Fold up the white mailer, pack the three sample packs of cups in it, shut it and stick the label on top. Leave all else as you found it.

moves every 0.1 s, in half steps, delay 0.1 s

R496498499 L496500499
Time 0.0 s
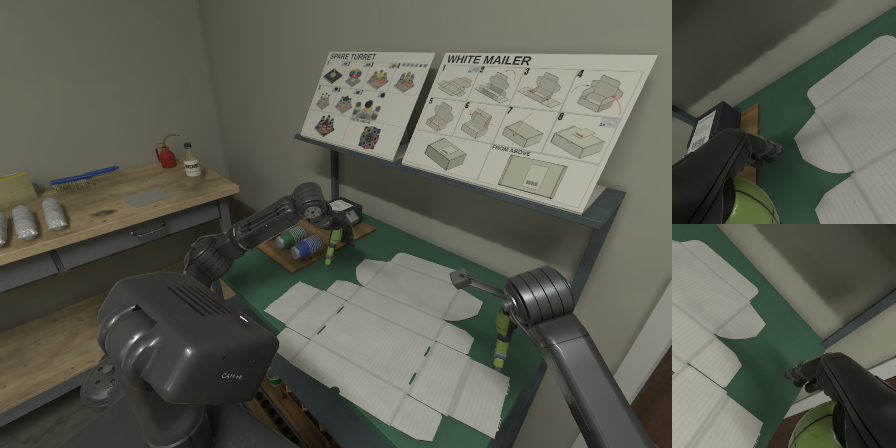C529 R579625357500600499553501585096t515488623i521606624m504606625r487607622l472604602e581618276 L501628439499600500448500414096t515512623i521394624m504394625r487393622l472396602e420617413

R496496499 L496498499
R496488499e501494498 L496490499e515488498
R496478499e501484498 L496478499e515478498
R496468499e501474498 L496468499e515468498
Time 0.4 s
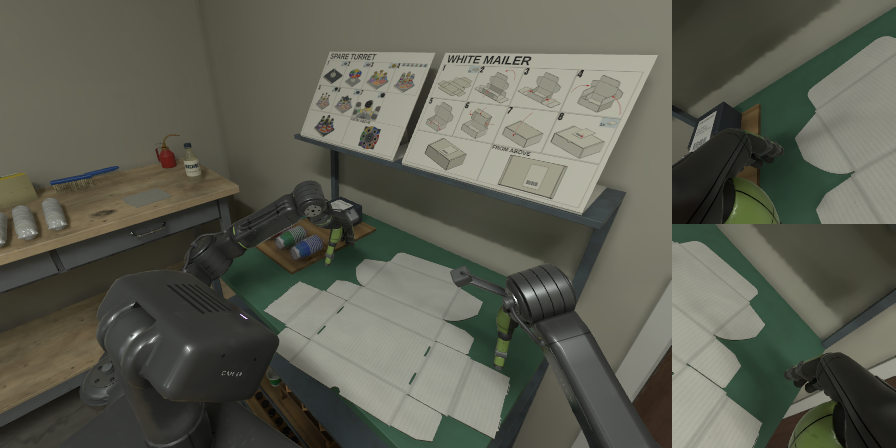C529 R579622357499600499553501585096t515488623i521606624m504606625r487607622l472604602e581616276 L501626439499600500448499414096t515512623i521394624m504394625r487393622l472396602e420614413

R496460499e501466498 L496462499e517462498
R496450499e500458500 L496452499e518454496
R496446499e499460504 L497448497e520452495
R496458499e501470502 L497458497e518460496
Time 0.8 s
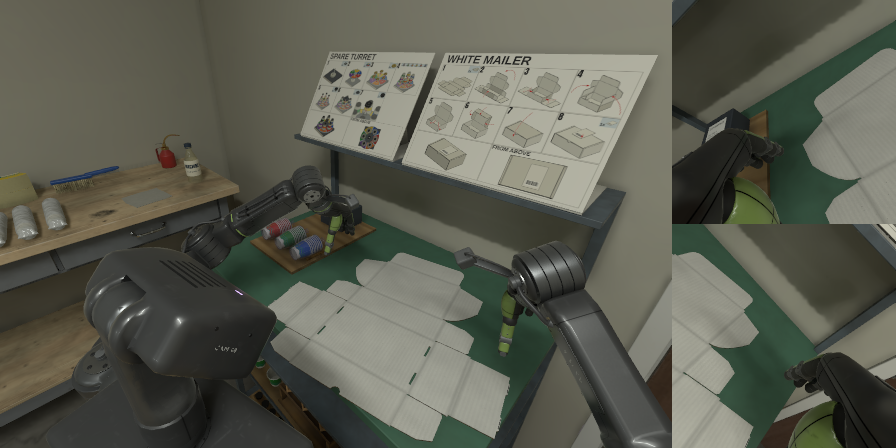C529 R579612357499600499553501585096t515488623i521606624m504606625r487607622l472604602e581607276 L501616439499600500448499414096t515512623i521394624m504394625r487393622l472396602e420605413

R496460499e502468501 L496460499e517460498
R496460501e501462498 L498460499e515458498
R496456501e501462498 L496458499e515456498
R496456499e501462498 L496458499e515456498
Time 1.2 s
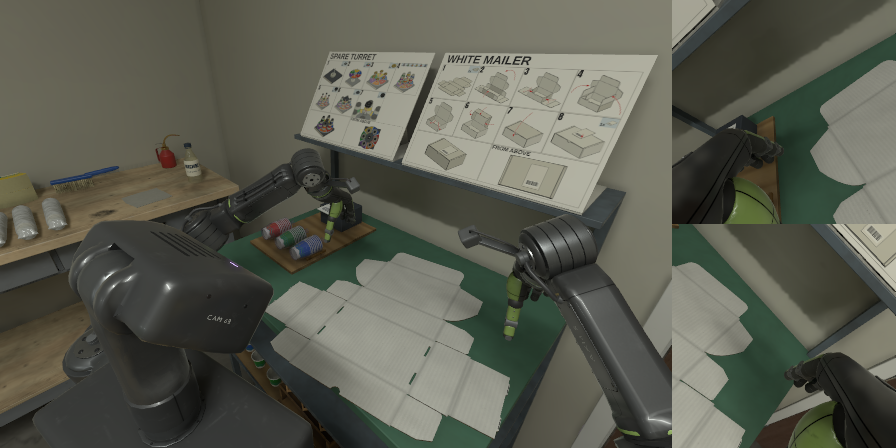C529 R579603357499600499553501585096t515488623i521606624m504606625r487607622l472604602e581598276 L502607439499600500448499414096t515512623i521394624m504394625r487393622l472396602e420596413

R496456499e501462498 L496456499e517456498
R496452499e500460500 L496452499e518454496
R496456499e500464500 L496456499e518458496
R496460499e500466500 L497460497e518460496
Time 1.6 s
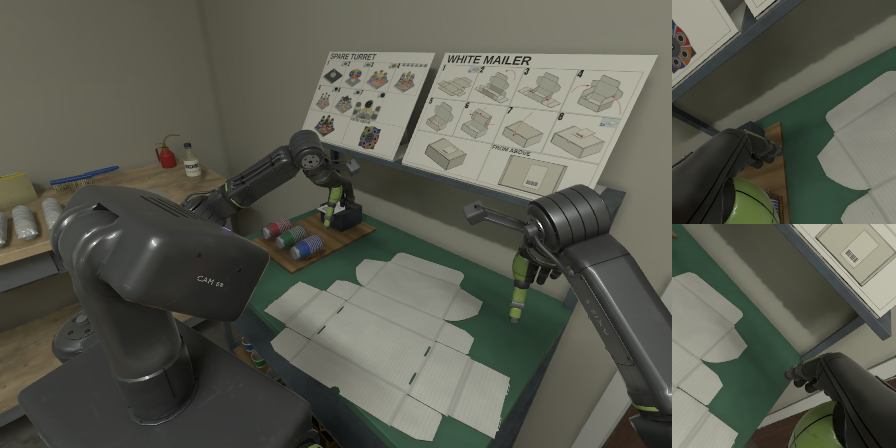C529 R579594357499600499553501585096t515488623i521606624m504606625r487607622l472604602e581588276 L501597439499600500448499414096t515512623i521394624m504394625r487393622l472396602e420587413

R496462499e501468498 L497464497e517462498
R496460499e501466498 L496462499e517460498
R496458499e501464498 L496460499e517458498
R496456499e501462498 L496458499e517456498
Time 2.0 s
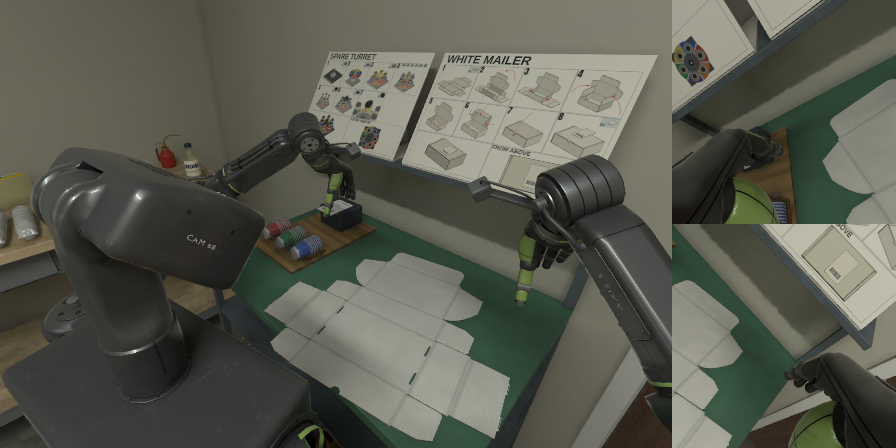C529 R579585357499600499553501585096t515488623i521606624m504606625r487607622l472604602e581580276 L502589439499600500448499414096t515512623i521394624m504394625r487393622l472396602e420578413

R496454499e500460500 L494454498e518454496
R494458498e500466500 L494458498e518460496
R494462498e502470501 L496464499e519464497
R496460499e502466501 L497462497e519460497
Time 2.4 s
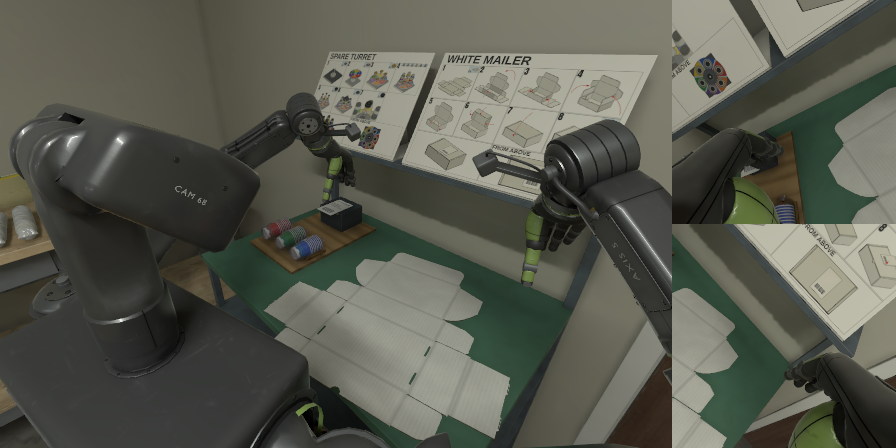C529 R579576357499600499553501585096t515488623i521606624m504606625r487607622l472604602e581571276 L501580439499600500448499414096t515512623i521394624m504394625r487393622l472396602e420569413

R496462501e501464498 L497462497e517458498
R496470499e502468494 L496470499e515464498
R494480498e501480496 L496482499e517476498
R494490498 L494492498
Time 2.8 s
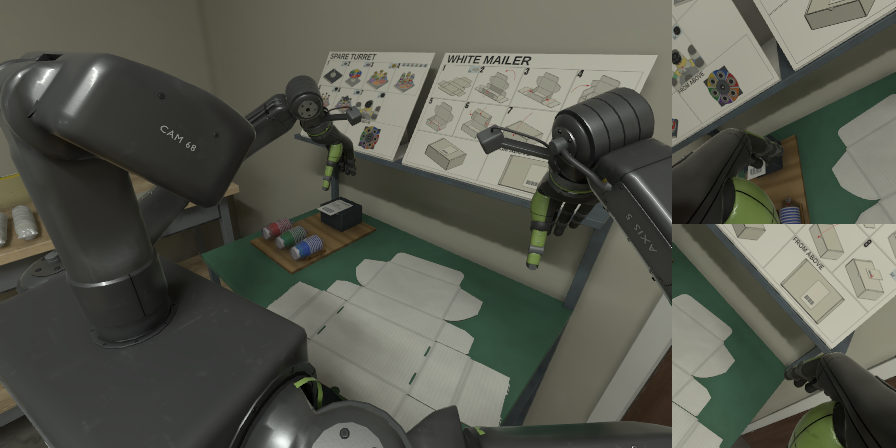C529 R579570357499600499553501585096t515488623i521606624m504606625r487607622l472604602e581563275 L502573439499600500448500414096t515512623i521394624m504394625r487393622l472396602e420562413

hold
R496496499
hold
hold
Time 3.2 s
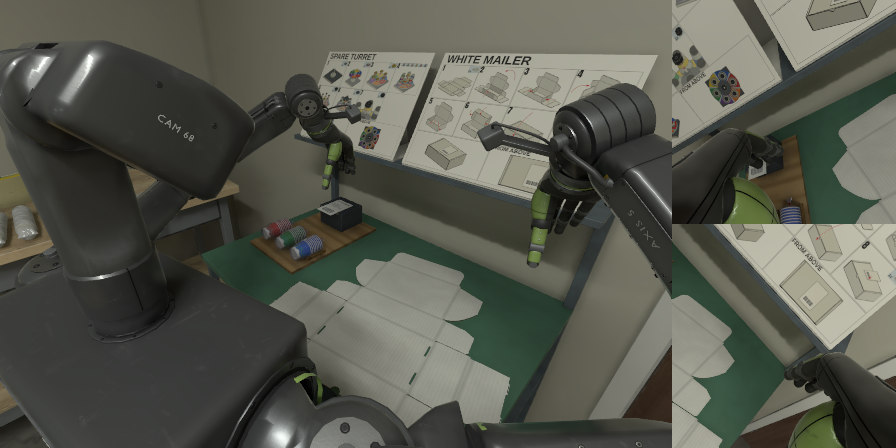C529 R579570357499600499553501585096t515488623i521606624m504606625r487607622l472604602e581563276 L501573439499600500448499414096t515512623i521394624m504394625r487393622l472396602e419562413

hold
Li499500500m500504500
Li498500500m500524497r500516501l500505502
Li496500500m501550480r500543492l502529507
Li495500500m502554456r502562465l506558491
Lm502533457r503547448l507558463
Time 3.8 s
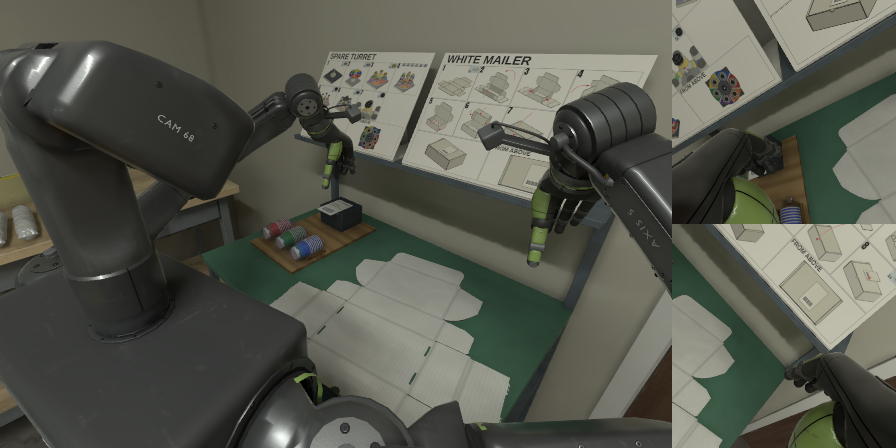C529 R579570357499600499553501585096t515488623i521606624m504606625r487607622l472604602e581563276 L501573439499600500448499414083t515512623i518395624m505434614r487426618l473415608e419562413

Lm501512474l505532455
Ll501507470
Lm500501495l500499487
Lr500499496
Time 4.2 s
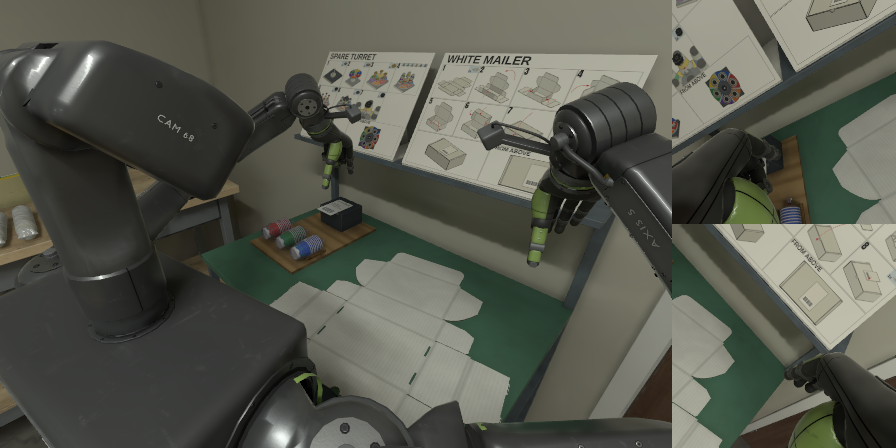C529 R579570357499600499553501585096t515488623i521606624m504606625r487607622l472604602e581563276 L501573439499600500448499414071t515512623i515396624m506456578r490460570l479462564e419562413

Ri499500500m500496500 Lm500500497
Ri497500500m500476497r500484501l500495502 Lr500500498
Ri496500500m501450480r500456492l502471507 Lr500500499
Ri495500500m502446456r502438465l506442491
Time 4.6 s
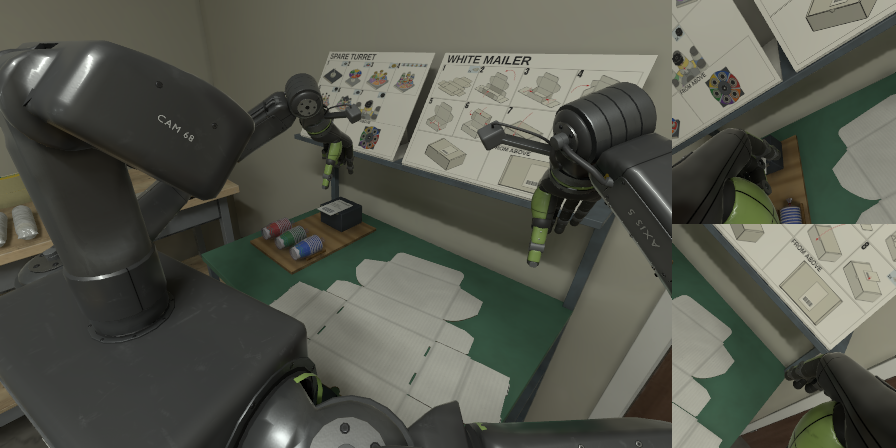C529 R579570357499600499553501585095t515488623i519606624m504590624r487596623l472600604e581563276 L501573439499600500448499414071t515512623i515396624m506456574r490460567l479461560e420562413

Rm502466457r503453448l507442463
Rm501488474r502479458l505468455
Rr501497481l501493468
Rm500499495l500500490
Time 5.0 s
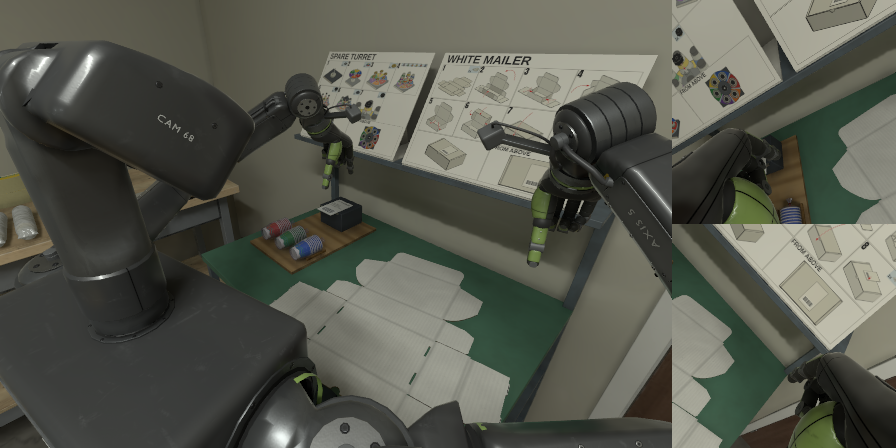C529 R579569357499600499553501585072t515488623i515605624m506544579r490539571l479538568e581563276 L501573439499600500448499414071t515512623i515396624m506456574r490460567l479461560e420562413

Rr500500498l501500498
Rr500500498l501500498
Rr500500498
Rt500510501i500484501r500501497l500501498 L503510482t500490501i500511501
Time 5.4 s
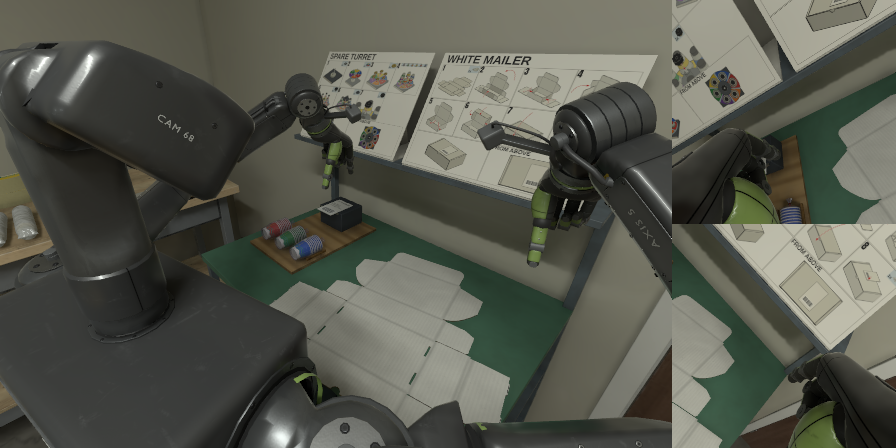C529 R579569357499600499553501585072t515488623i515605624m506544575r490539568l479538561e581563276 L501573439499600500448499414071t515512623i515396624m506456574r490460567l479461560e420562413

Rt500512501i500483498r500501498 L516532448501502498500t500488501i500512501
Rt500513501i500485495 L525550422502504499500t500487501i500512499
Rt500510497i501487483 L527554414502506499500t500490497i500511490
Rt500511490i501489485 L527554414501504498500t500489490i501513482
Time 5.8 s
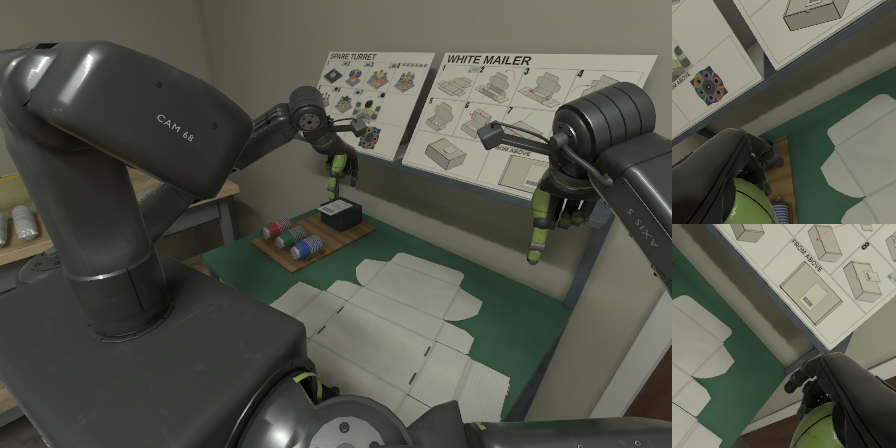C529 R579569357499600499553501585049t515501624i515586621m506544574r490540566l479539560e581563276 L506581427500600501447501415051t515499624i515411625m506456574r490460567l479461560e422567413

Rt501513483i500497492 L527556414501504498500t501487483i501510485
Ri500498498 L527556414501504498500i500502493
Rt500505499i501496498m500500499r500500499l500500499 L527554414501504498500t500496492i500502498e551522489
Rt499498502i500498499m501500500r500500499 L527554414501504498500t499500500i500501499l500500499
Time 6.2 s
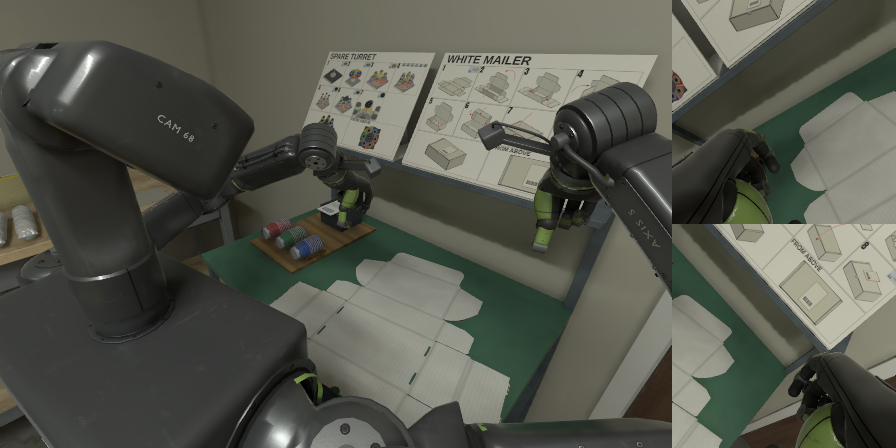C529 R579569357499600499553501585030t516515608i516577608m506544574r490540566l479539560e581563276 L513593409501600503444503417030t516485608i516422608m506456574r490460567l479461560e430573412

Rt500503497i500499499m500500499 L529554415501506498500t500496501i501506498m500500498r500500498l500499498
Rt500509493i500495498m500500498r500500498l500500498 L529556415t500499500i500502500m501500500r500500499l500499500e561514479
Rt500500499i500499500m499500500r500500501l500500501e501506498 L527554414501504498500t500495498i500504499m500500499r500500498l500500499e560486477
Rt500499499i500502501m500500501r500500501l500500501 L527552414501504498500t500500498i500497501m500500501r500500501l500500501e563480471
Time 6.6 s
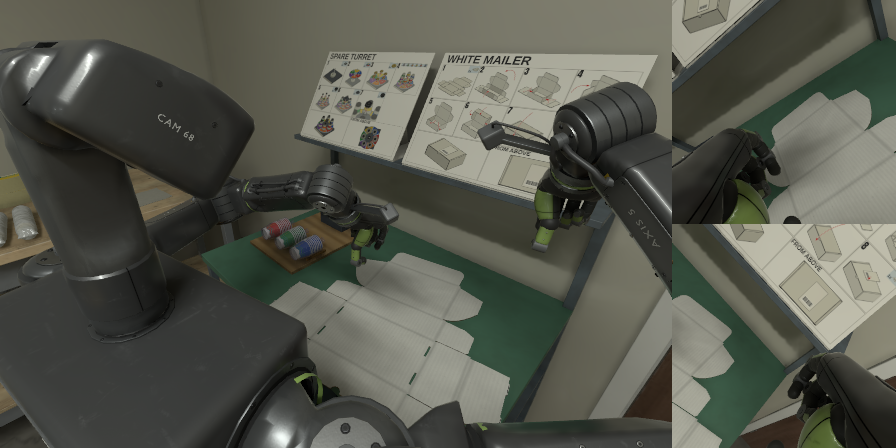C529 R579570357499600499553501585022t516521607i517573606m506544573r490540565l479539558e581564276 L520606390502600503442504419026t516482608i516426607m506456573r490460565l479461559e440575408

L526550416502506499500e569496467
L526558416
L526554416501504498500
L527554414501504498500e571518451
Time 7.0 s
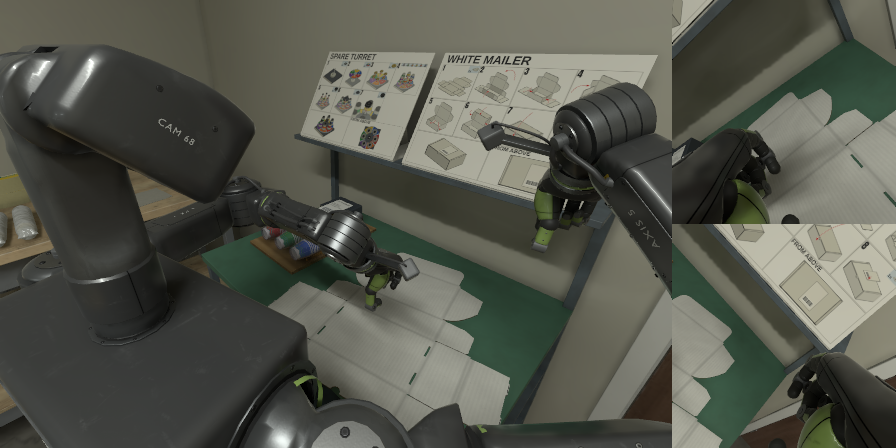C529 R579570357499600499553501585027t516518607i516576608m506544574r490540566l479539560e581563276 L527617372503600505439506421027t516482607i517424608m506456574r490460566l479461560e453577401

L526554416501504498500e568518446
L522542431501504498500e554522452
L507522465e528516474
L498506491e511502490
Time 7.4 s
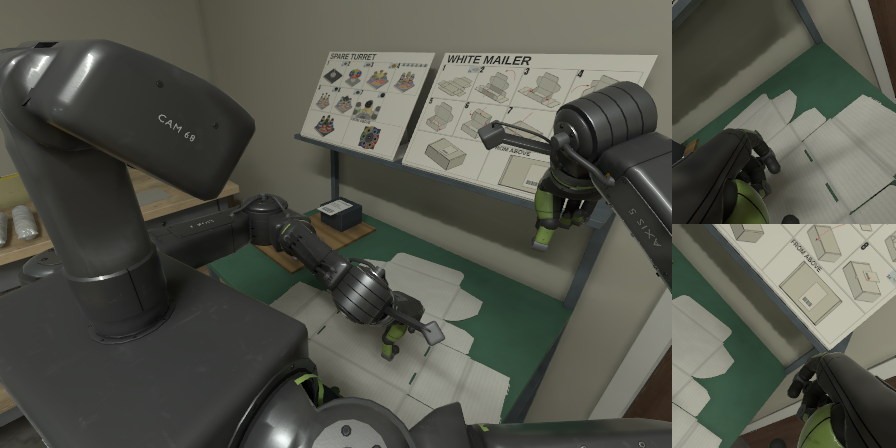C529 R579569357499600499553501585027t516518607i516576608m506544574r490540566l479539560e581563276 L533627356504600505437507423027t516482607i517424608m506456574r490460566l479461560e463580393

Le505500495
hold
hold
R497500497
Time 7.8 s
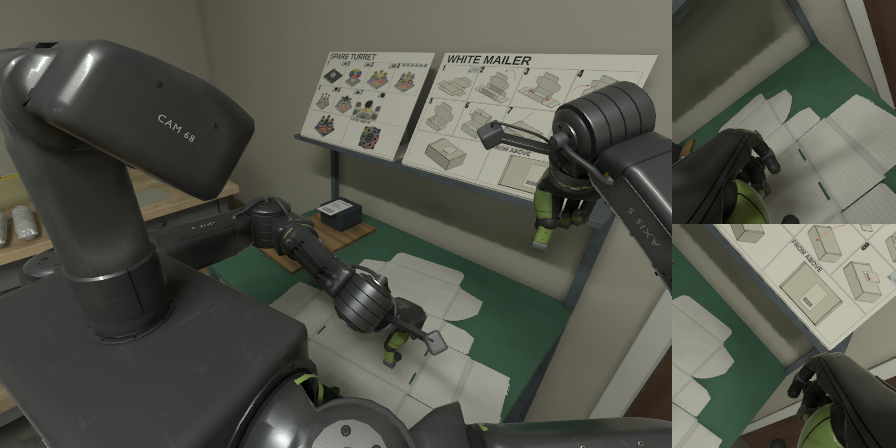C529 R579569357500600499553501585027t516518607i516576608m506544574r490540566l479539560e581563276 L532628356504600505437507423027t516482607i517424608m506456574r490460566l479461560e463580393

hold
R493498496 L494498498
hold
hold
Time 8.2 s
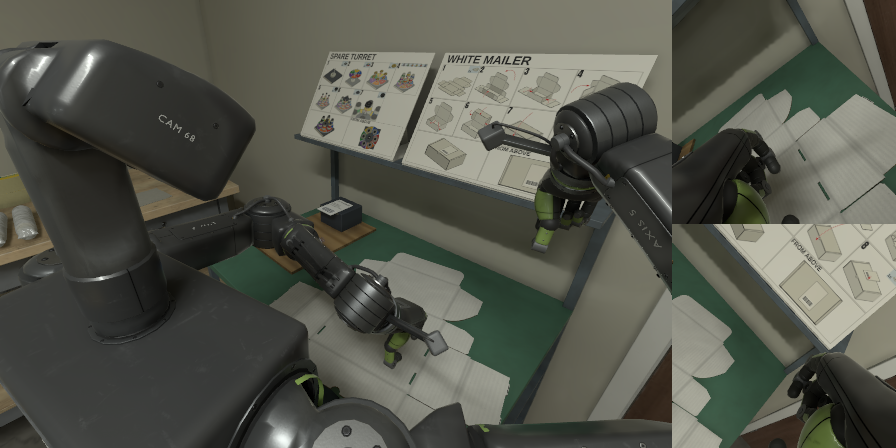C529 R579570356499600499553501585027t516518607i516576608m506544574r490540566l479539560e581563275 L532628356504600505437507423027t516482607i517424608m506456574r490460566l479461560e463580393

hold
Ri501498501m500496499r500496500l502497500
Ri503495503m500498504r499500506l501500505
Ri503495503m499502508r499501507l500501506
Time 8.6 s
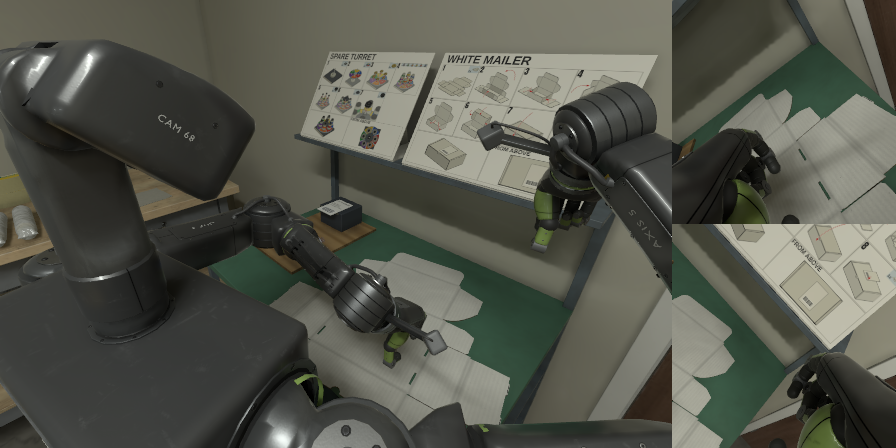C529 R579569356499600499553501585024t516518607i518574609m506541575r490538568l480537561e581563275 L532628356504600505437507423027t516482607i517424608m506456574r490460566l479461560e463580393

Ri503496503m499503508r499502508l498501507
Ri503511503m499503508r499502508l499501507
Rm500504508r499503508l499502507
Ri502512502m500505508r499503508l499503507
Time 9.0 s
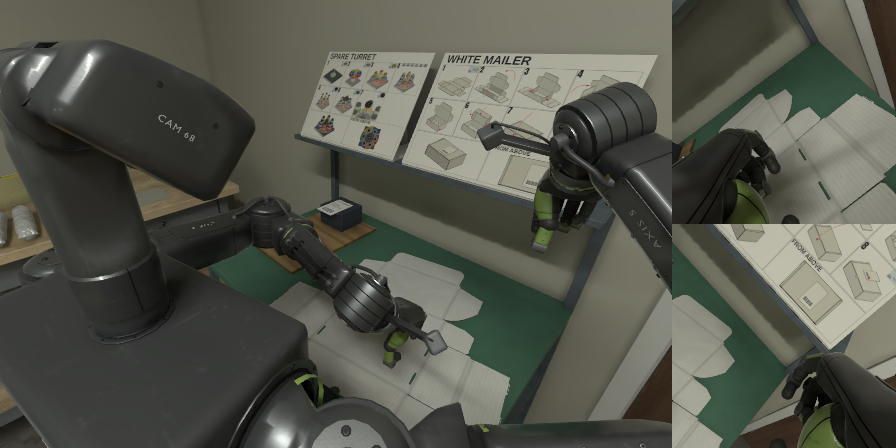C529 R579569356499600499553501585029t516518607i522580613m505545586r489541579l478539570e581563275 L532627356504600505437507423027t516482607i517424608m506456574r490460566l479461560e463580393

Ri501512501m500505508r500504508l499503507
R494498498i501512500m500506508r500505508l499504506
Ri501512500m500506507r500505508l500505506
Ri501512499m500507507r500506507l500505506
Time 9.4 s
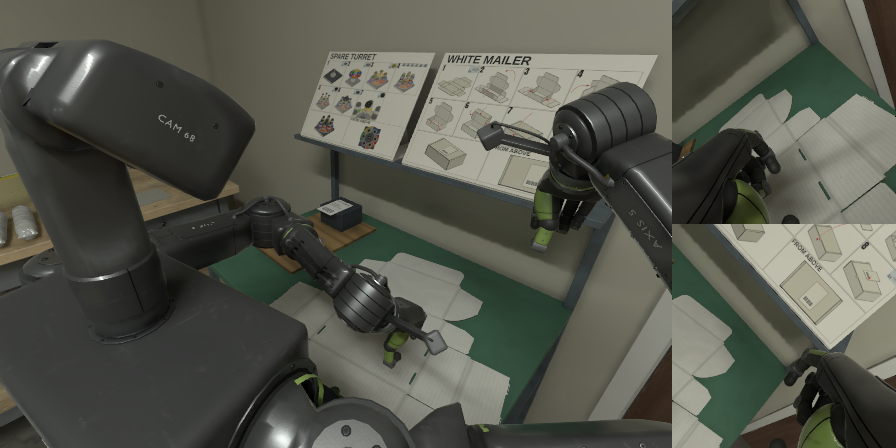C529 R579569356499600499553501585041t516518606i523594614m505552596r488547589l477544579e581563275 L532628356504600505437507423027t516482607i517424608m506456574r490460566l479461560e463580393

Ri501513498m500508507r500507507l500505506
Ri501513497m500508507r500507507l499506506
Ri501511497m500509506r500508506l500507505
R496498501i500508498m500509506r500508506l500507505
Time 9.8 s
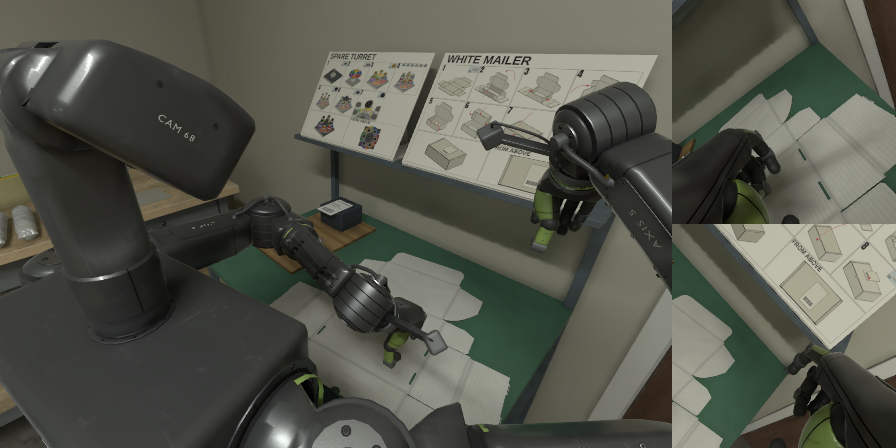C529 R579569356499600499553501585053t516518606i524610611m505562605r488555598l476552587e581563275 L532628356504600505437507423027t516482607i517424608m506456574r490460566l479461560e463580393

Ri500505499m500510505r499509506l500507505
R494498500i500504500m500510505r499509505l499508504
R494498500i500504500m500511504r499510505l499508504
Ri500504500m499511504r500510504l499508503
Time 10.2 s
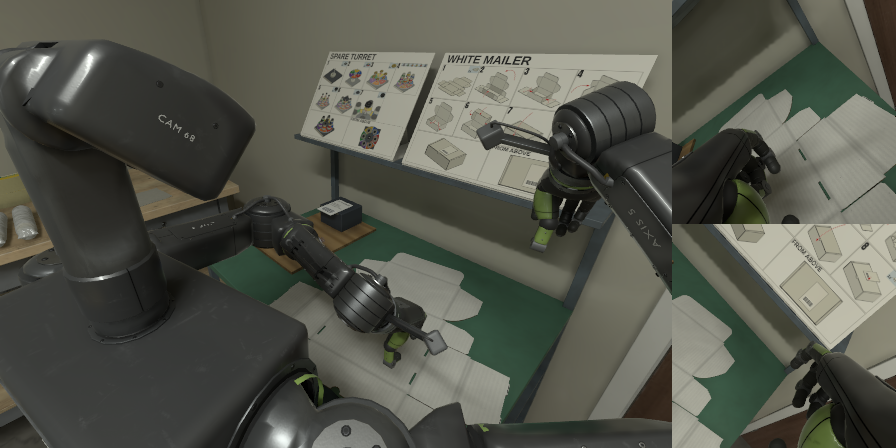C529 R579569357499600499553501585063t516518607i524617611m505575612r488567605l476561592e581563276 L532628356504600505437507423027t516482607i517424608m506456574r490460566l479461560e463580393

Ri500504500m499512503r500511504l499509503
Ri500504499m500512502r500511503l498509502 Li503505503m500503503r499501504l501501504
Ri500504499m500512502r499511502l498509502 Lm499498507r499499507l501499506
Ri501504499m500513501r499512502l498510501 Li503505503m499497508r498499507l499499506
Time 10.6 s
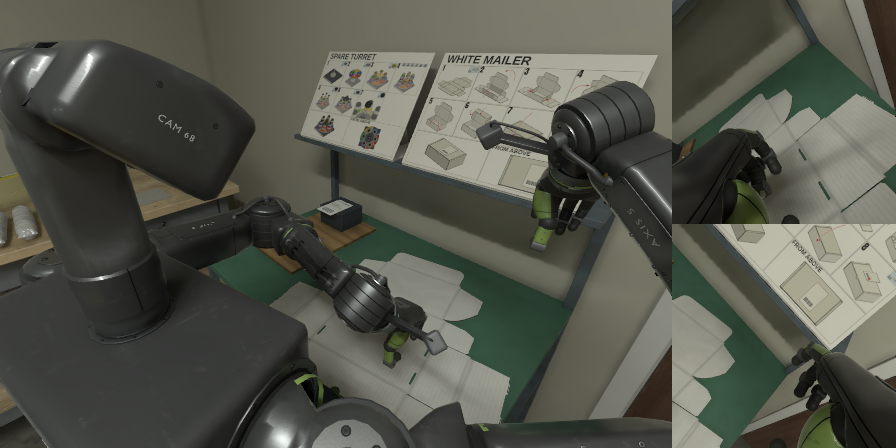C529 R579569357499600499553501585074t516518607i524622610m505591616r487581610l474573596e581563276 L532628356504600505437507423025t516482607i519427610m506458577r490460570l479461563e463580393

Ri501504499m500513500r499512501l498510501 Li503489503m499497508r499498508l498499507
Ri500504499m500513499r499512500l498510500 Li503488503m500496508r499497508l499498507
Ri500504499m500513498r499512499l498510499 Li502488502m500495508r500497508l499498507
Ri500504498m500510499r499512499l498510499 Li501488501m500495508r500496508l499497507
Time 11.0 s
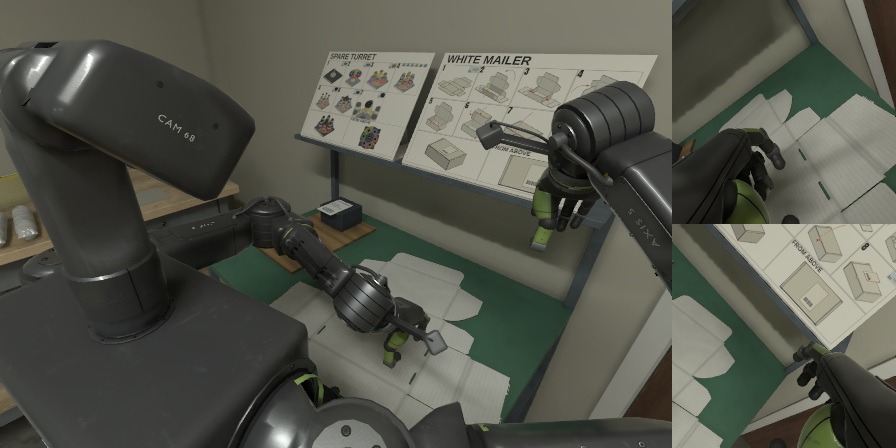C529 R579569357499600499553501585085t516518607i525628608m505608615r486596611l471585596e581563276 L532628356504600505437507423033t516482607i522416614m505452588r488457580l477459572e463580393

Ri500504498m500507500r500509499l499508499 Li501488500m500494508r500495507l499496506
Ri500504498m500505501r500507500l499505500 Li501488500m500494507r500495507l500496506
Ri500504498m500504501r500505501l499504500 Li501487499m500493507r500494507l500495506
Ri501504498m500505500r500504501l499504500 Li501487498m500492507r500494507l500495506
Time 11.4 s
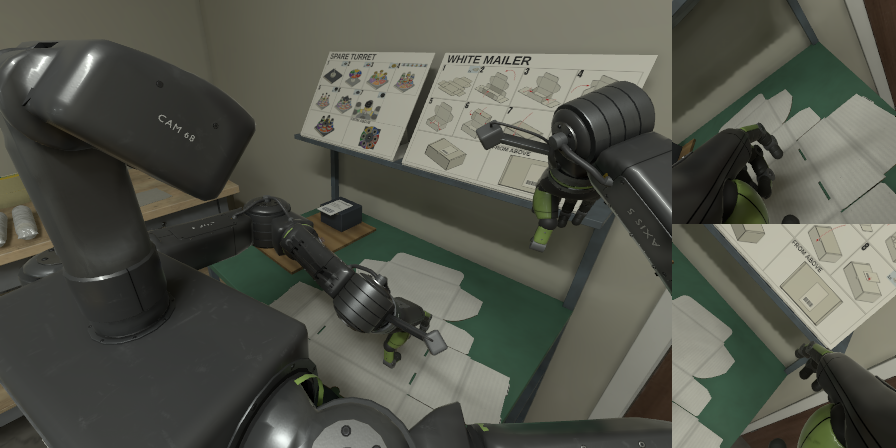C529 R579569357499600499553501585092t516518607i525634606m504616616r486607610l469594596e581563276 L532628356504600505437507423045t516482607i523401614m505444598r488451590l477454580e463580393

Ri501504497m500505500r500504501l500504500 Li501487497m500492506r500493507l500494506
Ri501504497m500505500r500505500l500503500 Li501489497m500491506r500493506l500494505
Ri500504497m500504500r499505500l500503500 Li500492498m500491506r500492506l500493505
R493500502501500502500m500504500r499505500l499503500 Li500494499m500490505r499492506l499493505
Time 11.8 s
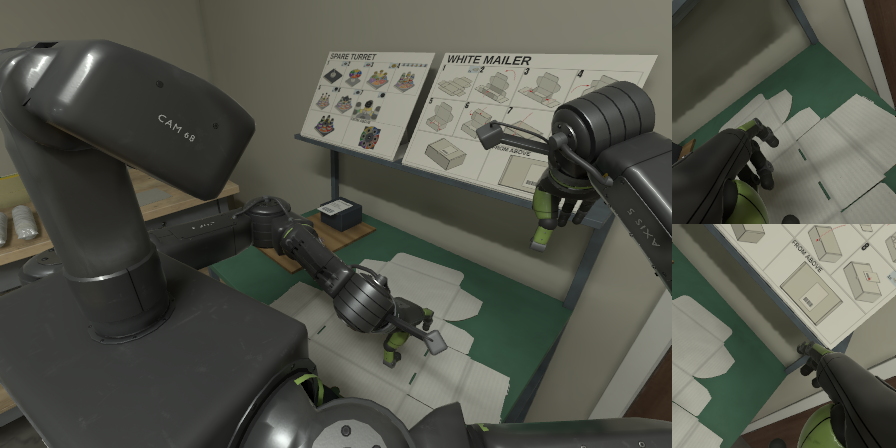C529 R579569357499600499553501585096t516518607i526639602m504622616r485613611l469599596e581563276 L532628356504600505437507423058t516482607i524386611m505433606r488442598l476447587e463580393

R490502508504500507500i500501499m500504500r499504500l499503500 Li500495500m500490505r499491505l499492504
R488504513507502514500m500504500r500504500l499503500 Li500496500m500489504r499491505l499492504
R485504519507502520500m500504500r500504500l499503500 Li500496499m500489503r500490504l499492503
R481504526509502527500m500504499r500504499l499503500 Li500495499m500488503r500490504l499491503
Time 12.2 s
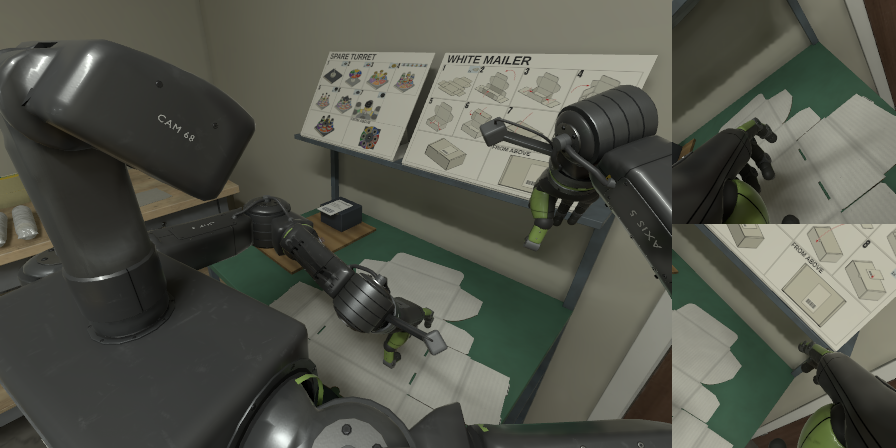C529 R577570360490599503553503584096t516518607i526640601m504628616r485619611l468603596e581564276 L532627356504600505437507423068t516482607i524380611m505420612r487430605l475436593e463580393

R477504531514504533500m500505499r500505499l500503500 Lm499488502r500489503l499491502
R476502535516506540500m500505499r500505499l500503499 Li501496499m499488501r499489502l498491502
R475498539517506546500m500504499r500504499l499504499 Li501495498m500488501r499489502l498491501
R472492542517508552500m500504499r500504499 Lm500487500r499488501l498490501
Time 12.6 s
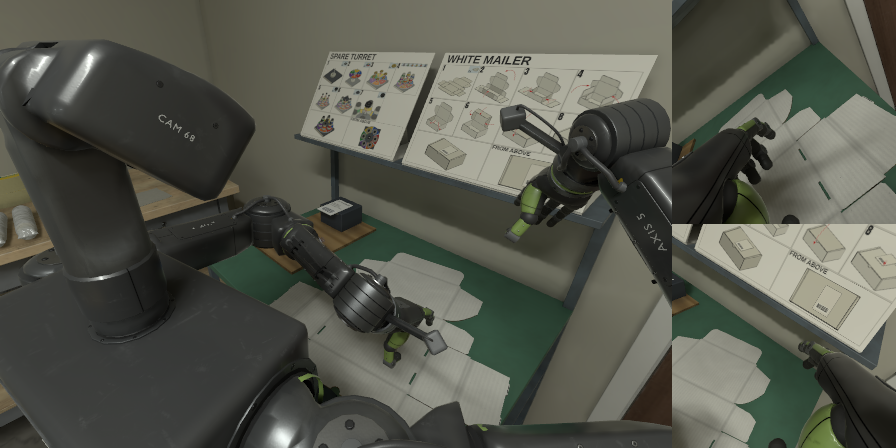C529 R572570368462591515555509583096t516518607i526640601m504634614r484625610l467607595e582567278 L532627356504600505437507423078t516482607i525374609m504404614r487416609l473425596e463580393

R474488545518512558500m500504498r499504499l499503499e501520504 Li500496498m500487499r499488500l498490500
R478482544518514565500m500504498r499504499l499503499 Li500496498m500489499r499488500l498490500
R482476543519516569500m500504498r499504498l499503499 Lm500493500r499490500l498491499
R485470542518516573500m500504499r500505498l499503499 Li500497499m500495501r500492500l499493500
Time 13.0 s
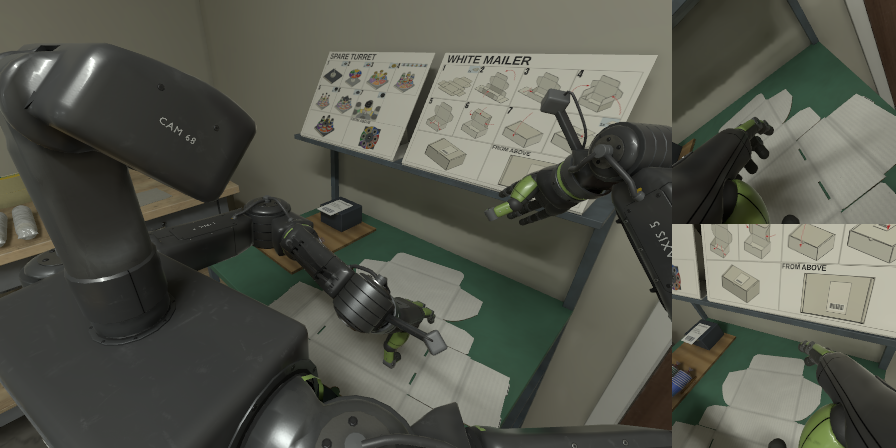C529 R566566379427561531555525580096t516518606i526640601m504639612r484630608l465612594e582572279 L532628356504600505437507423088t516482607i525368606m505390614r486401609l470412596e463580393

R490466539515514576500m500503499r500504498l500503498e500530508 Li500497498m500496501r500494500l499494500
R493462533513512578500m500504498r500504498l500503498e500522508 Li500497498m500496501r500495501l499496500
R497460528510512579500m500504497r500505497l499503498e499526510 L494500498i500496498m500496501r500496501l499496500
R500460523508510581500m500504497e499530512 Li500497498m500496501r500496501l500496500
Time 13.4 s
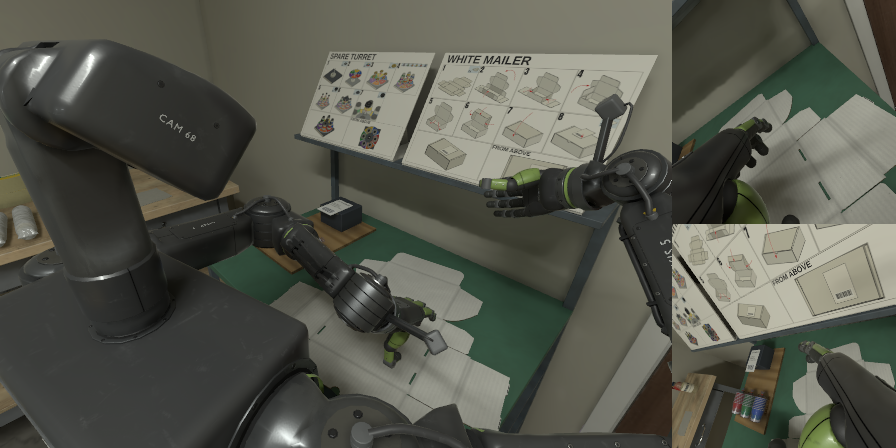C529 R565555387410508543542546578096t516518606i526640601m504644610r483637605l465615592e582577280 L532628356504600505437507423093t516482607i525364604m504384615r486394610l469406596e463580393

R497460518506504578500m500504497r500504496l499502499e498526508 Li501497497m500495500r500496501l500497500
R496460514504500578500r500503497l500502499e497526510 Li501497497m500495500r500496501l500497500
R494462509502496577500m500503498l500502499e497530512 Lm500495500r500496500l499497500
R493464504498492576500l499503498e497528512 Lm500496500r500495500l499497500
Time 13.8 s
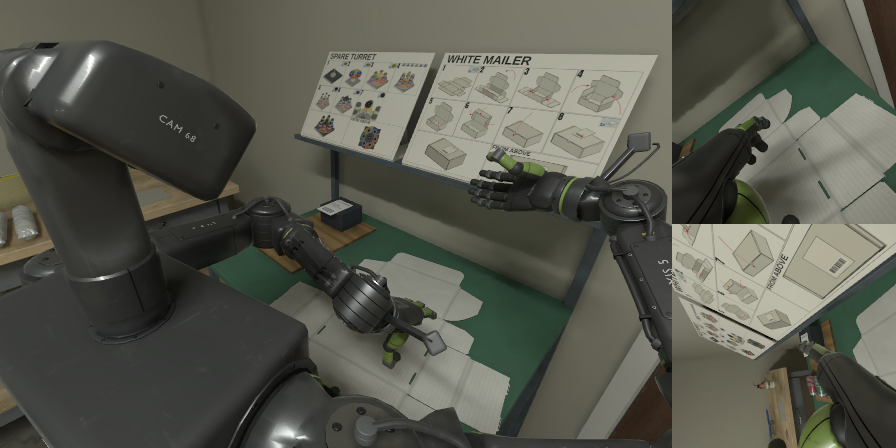C529 R566545390422455543510559580096t516518606i526640601m504649606r483642601l464618590e581581280 L532628356504600505437507423096t516482607i526360601m504378616r485388611l469401596e463580393

R491470504497488576500l499503498e497524512 Lm500496500r499495500l499497500
R493474502495486575500l499503497e496524507 Lm500496500r499496500l500497500
R497480503492484577500e496526509 Lm500496499r499496500l500497500
R505488505488484577500e496526509 Lm500495499r500496499l499497500
